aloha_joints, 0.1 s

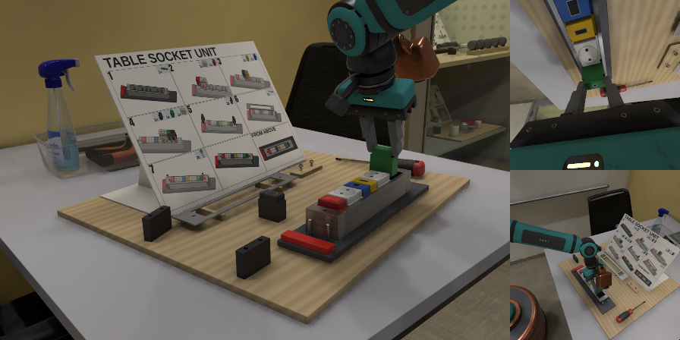R joints -1 5 106 -24 59 72, 737 -64 117, 21 -34 -92, 86 50 1, 34. Camera 61 414 335, 90 -32 -30, -35 -94 -3
[-0.021, 0.090, 1.846, -0.419, 1.028, 1.255, 0.31]

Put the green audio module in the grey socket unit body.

[-0.024, 0.095, 1.860, -0.434, 1.014, 1.269, 0.00]
